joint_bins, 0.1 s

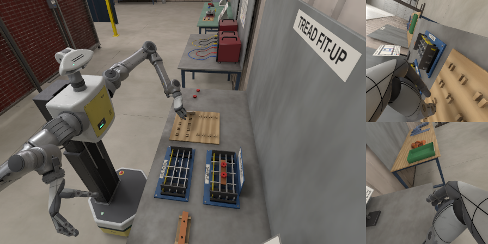R joints -46 74 78 140 -114 98 -39, 340 -531 315, 78 3 -62, -19 -94 -29, 104, tips 9 -10 133, 25 112 135, 7 113 135, -11 113 131. L joints 74 89 -110 122 4 6 25, 545 273 95, 54 -9 -84, 3 100 -8, 6, tips 16 -35 134, 17 -67 136, 7 -47 80, -11 -44 71. Torso joints 750. Base. Camera 730 -753 959, -14 74 -66, 99 17 -3

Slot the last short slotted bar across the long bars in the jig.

128 128 128 128 128 128 128 255 128 128 128 128 128 128 128 128 128 128 128 128 127 134 126 121 127 141 126 15 128 128 128 128 128 128 128 128 128 128 128 128 128 128 128 128
